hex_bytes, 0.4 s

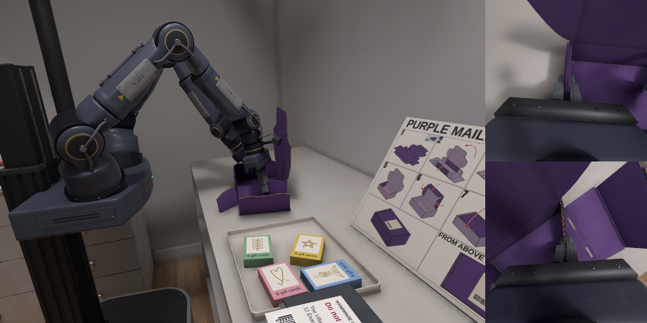R 47 349 884, 21 97 -13, -44 -3 -90, 2. L 38 347 1076, 59 81 3, 4 0 -100, 8. Base. Camera 387, -2 28 96, 100 8 0

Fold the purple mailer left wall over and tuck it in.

800800800800800800FFF7DC7FF817800800800EBD800800800
